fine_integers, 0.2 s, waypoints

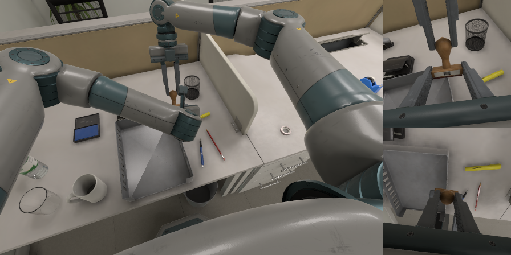R 622 -110 202, -37 8 -93, -9 -99 -5, 29. L 584 -103 154, 80 -5 -60, -10 -99 -5, 61. Camera 125 -24 679, 54 -18 -82, -31 -95 0
62194,-10959,20150,-30192,1278,5833,2941,58389,-10303,15395,28028,-1721,14055,6076

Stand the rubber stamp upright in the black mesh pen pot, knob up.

62172,-10917,20149,-30199,1282,5820,13,58397,-10333,15413,28042,-1728,14043,9976
